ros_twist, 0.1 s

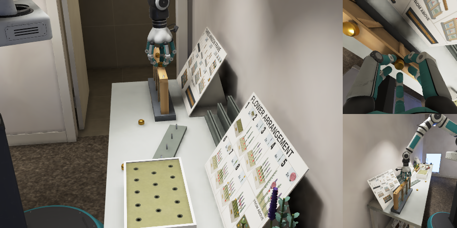R 614 36 204, 0 0 -100, -54 -84 0, 40, tips 0 -27 146, 26 -6 146, 17 23 146, -17 23 146, -27 -9 146. Base. Camera -77 -1439 784, 40 80 -45, 89 -45 -2

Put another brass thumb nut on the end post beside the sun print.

twist: {linear: {x: -0.042, y: -0.032, z: 0.094}, angular: {x: 0.00, y: 0.00, z: 0.34}}
gripper: {position: 0.037}
thumb: {thumb_x: 0.000, thumb_y: 0.000, thumb_z: 0.000}
index: {index_x: 0.000, index_y: 0.000, index_z: 0.000}
middle: {middle_x: 0.000, middle_y: 0.000, middle_z: 0.000}
ring: {ring_x: 0.000, ring_y: 0.000, ring_z: 0.000}
little: {little_x: 0.000, little_y: 0.000, little_z: 0.000}
cmd_vel: {linear: {x: 0.000, y: 0.000}, angular: {z: 0.00}}
